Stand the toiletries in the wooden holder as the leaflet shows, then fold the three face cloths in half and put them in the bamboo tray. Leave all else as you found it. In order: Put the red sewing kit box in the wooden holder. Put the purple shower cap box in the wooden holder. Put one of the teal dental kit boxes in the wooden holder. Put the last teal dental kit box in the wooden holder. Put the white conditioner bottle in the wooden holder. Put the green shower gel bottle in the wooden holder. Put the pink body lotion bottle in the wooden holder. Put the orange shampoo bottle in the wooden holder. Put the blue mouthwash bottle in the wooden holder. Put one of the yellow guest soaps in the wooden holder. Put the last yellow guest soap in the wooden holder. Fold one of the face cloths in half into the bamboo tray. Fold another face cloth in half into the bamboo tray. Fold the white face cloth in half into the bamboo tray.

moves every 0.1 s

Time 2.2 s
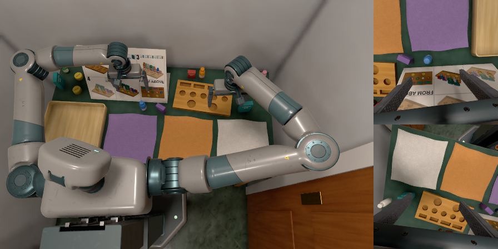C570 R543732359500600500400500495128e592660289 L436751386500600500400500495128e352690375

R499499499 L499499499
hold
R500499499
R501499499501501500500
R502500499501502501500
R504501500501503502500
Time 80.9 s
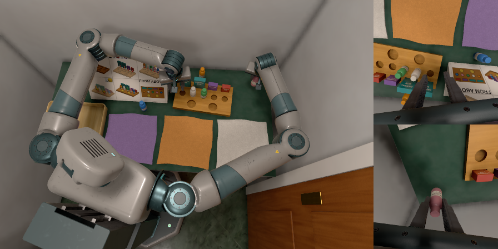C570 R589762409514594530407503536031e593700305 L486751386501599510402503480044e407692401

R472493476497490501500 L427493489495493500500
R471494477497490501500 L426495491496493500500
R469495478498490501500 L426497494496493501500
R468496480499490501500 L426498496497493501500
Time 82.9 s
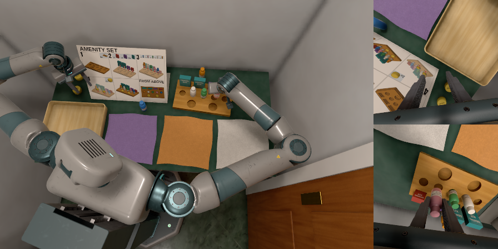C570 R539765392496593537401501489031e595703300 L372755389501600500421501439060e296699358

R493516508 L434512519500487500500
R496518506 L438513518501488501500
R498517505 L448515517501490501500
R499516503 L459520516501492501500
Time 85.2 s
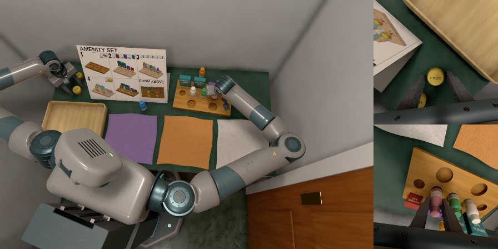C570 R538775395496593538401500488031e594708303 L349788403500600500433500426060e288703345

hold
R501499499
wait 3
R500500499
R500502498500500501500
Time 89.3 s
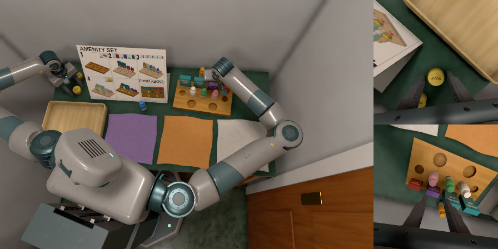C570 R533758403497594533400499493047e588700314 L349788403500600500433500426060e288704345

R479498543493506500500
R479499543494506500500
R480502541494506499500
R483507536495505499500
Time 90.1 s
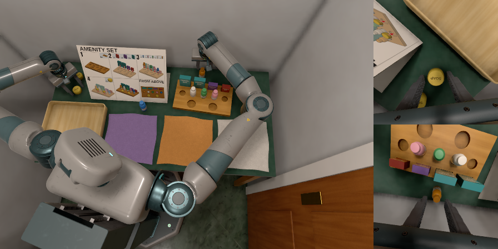C570 R522764426501598521400500503047e567701339 L349788403500600500433500426060e288704345

R499535506
R499535505
R500533504
R501527503
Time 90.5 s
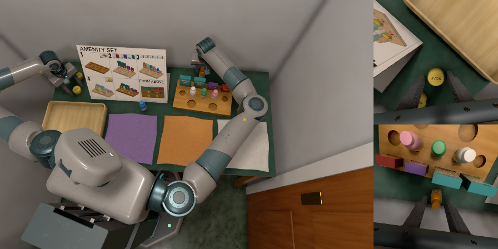C570 R522775428501598521400500504047e565707340 L349788403500600500433500426060e288704345

R501521502
hold
R500506499
R500501499
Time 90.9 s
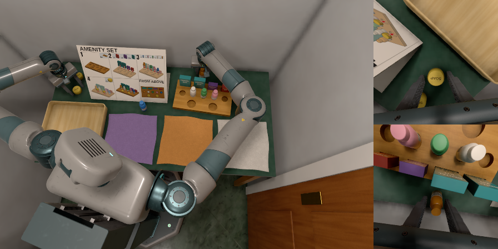C570 R522781429501598521400500504047e564710340 L349788403500600500433500426060e288704345

hold
hold
R500499499500500500497
hold
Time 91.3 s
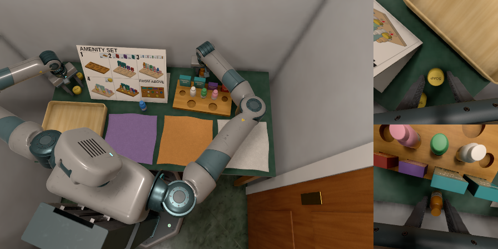C570 R522781429501598521400500504044e564710340 L349788403500600500433500426060e288704345

R500499499500500500497
hold
R501499499500500500497
hold
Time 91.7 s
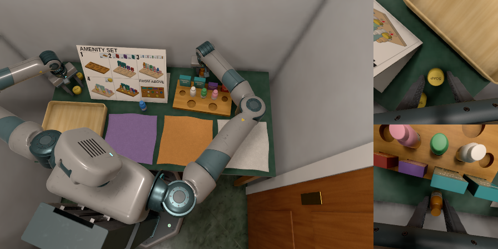C570 R522781429501598521400500504038e564710340 L349788403500600500433500426060e288704345

R500499498500500500497
hold
R500499498500500500497
R501499499
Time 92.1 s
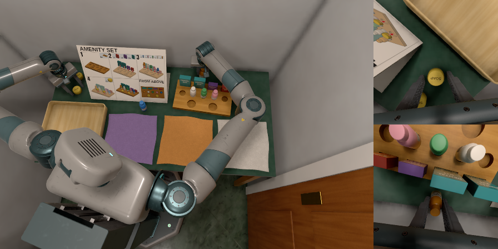C570 R522781429501598521400500504032e564710340 L349788403500600500433500426060e288704345

R501499499500500501497
hold
R500499499501500500497
hold
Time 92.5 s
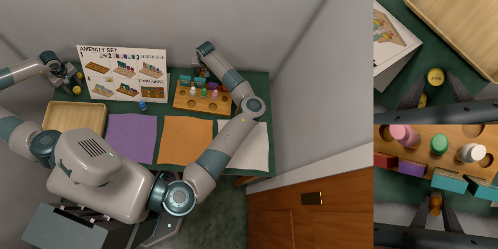C570 R522781429501598521400500504031e564710340 L349788403500600500433500426060e288704345

hold
hold
hold
R501493499
R501486498499500501500
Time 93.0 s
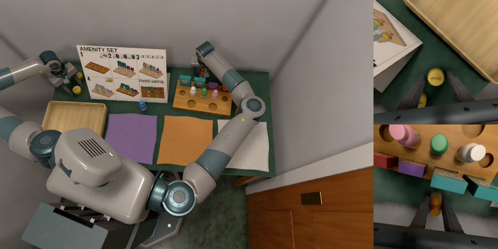C570 R522780429501598522400500504031e564710340 L349788403500600500433500426060e288704345

R501474498
R501465497
R501456497500500500500
R501450497
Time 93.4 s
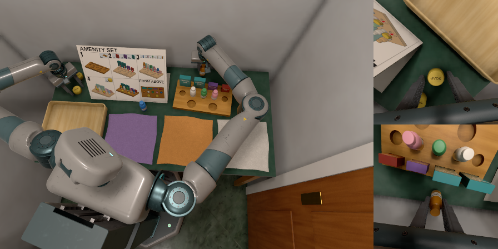C570 R522770428500598521400500504031e565705340 L349788403500600500433500426060e288704345

R500447497
R499447496500501500500
R496454492500502500500
R491463487500503500500e499478500
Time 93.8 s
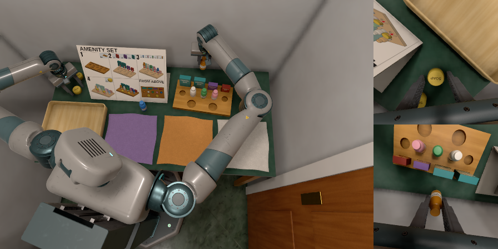C570 R521754427501598521400500505031e565696340 L349788403500600500433500426060e288704345

R484474479500506500500e501482498
R477483473500508500500
R471491467499510500500
R467497463499511500500
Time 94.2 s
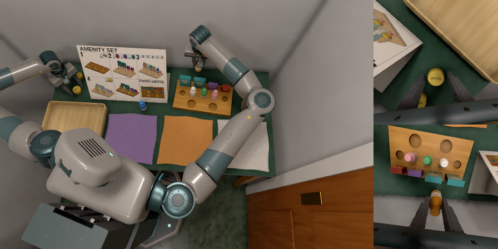C570 R514749419503598521401500514031e566691339 L349788403500600500433500426060e288704345

R464499461499512500500
R464501460500513500500
R465502462500512500500
R468506464500511500500
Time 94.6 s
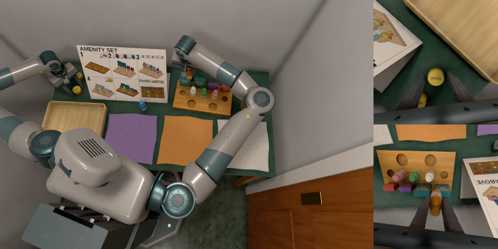C570 R502749407506598521404500527031e565690339 L349788403500600500433500426060e288704345

R474513471499509501500
R480521478499507501500
R488530486
R493537492
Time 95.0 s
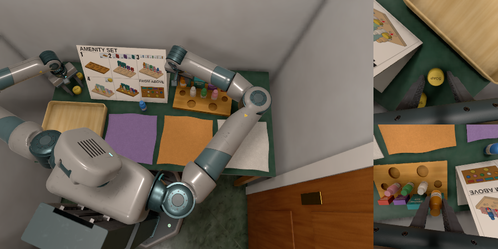C570 R496756400507598520406500534031e563692341 L349788403500600500433500426060e288704345

R497540496
R499540499
R500534499
R500527499
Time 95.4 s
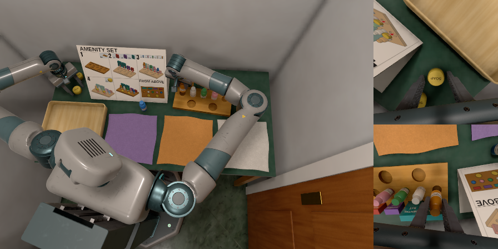C570 R496769400507598519406500534031e563700342 L349788403500600500433500426060e288704345

R501521499
R501516499
hold
hold
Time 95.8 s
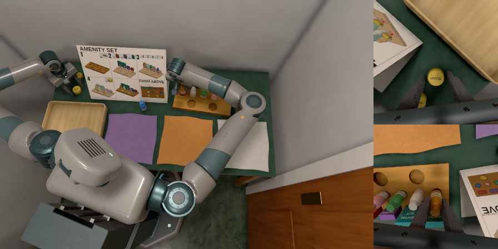C570 R496774400507598519406500534031e563704342 L349788403500600500433500426060e288704345

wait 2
R500500499
R499501498501500499500
R498503498
R498505498
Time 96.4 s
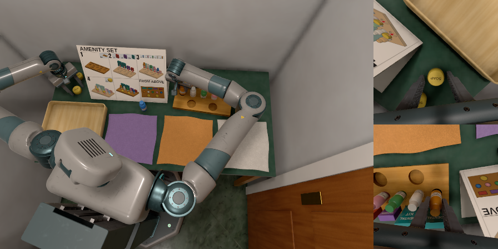C570 R495775400507598520406500534031e563704342 L349788403500600500433500426060e288704345

R499506499
R500506499
R500506499
R501506498
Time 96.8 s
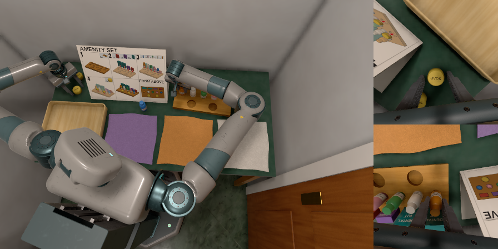C570 R495777400508598520406500534031e562706342 L349788403500600500433500426060e288704345

R500506498
R501506499
R501506499
hold
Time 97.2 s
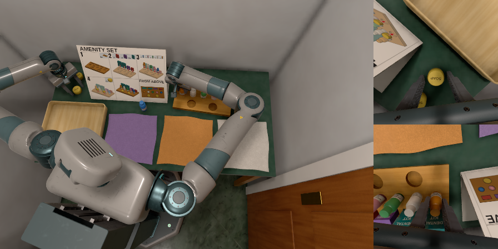C570 R495779400508598520406501534031e562707342 L349788403500600500433500426060e288704345

R500499499
hold
hold
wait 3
R501499499500500500513
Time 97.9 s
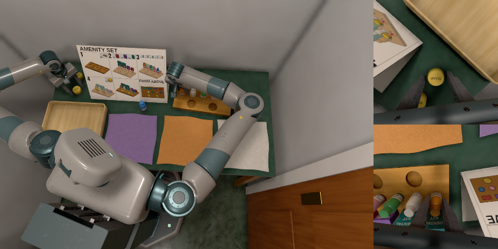C570 R495779400508598520406501534031e562707342 L349788403500600500433500426060e288704345

hold
hold
hold
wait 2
R500494498
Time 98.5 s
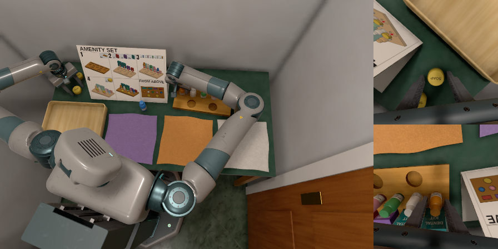C570 R495779400508598520406501534044e562707342 L349788403500600500433500426060e288704345

R499487497
R499477496
R499469495
R499463494
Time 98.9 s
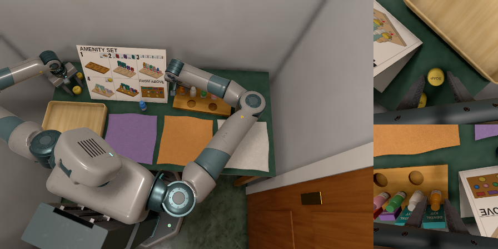C570 R495772399508598520406501534044e562704342 L349788403500600500433500426060e288704345

R497461493
R493464490498500501500
R488470486497500501500
R481480479494499502500
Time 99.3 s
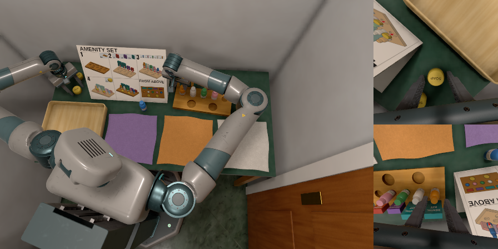C570 R492761396507598518406501534044e562697342 L349788403500600500433500426060e288704345

R473488473492498503503
R464495466489497504500
R457499462488497505500
R451501464489497505500
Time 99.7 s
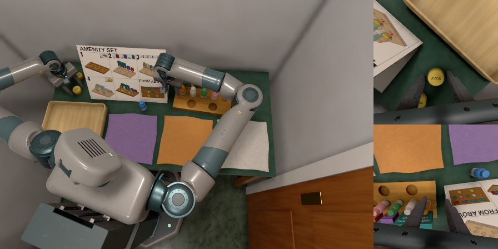C570 R481760386503600507405500532047e557696346 L349788403500600500433500426060e288704345

R448502469491498504500
R447503478
R447503485496499501500
R448503491
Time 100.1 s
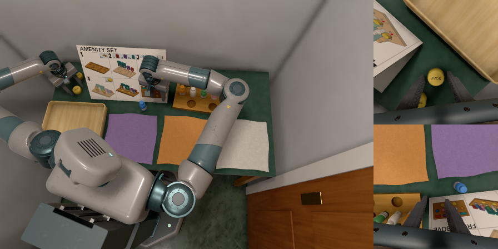C570 R464761379501600501405500530047e546698352 L349788403500600500433500426060e288704345

R450504493
R453505494
R457508495
R465513496
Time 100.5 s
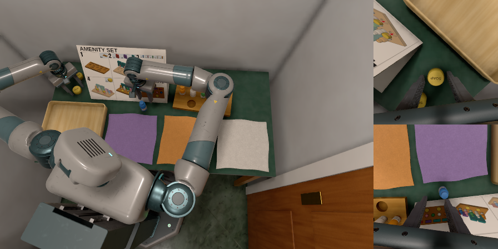C570 R449763378501600500405501530047e533699358 L349788403500600500433500426060e289704346

R474520496
R485527497
R492532498
R497534499
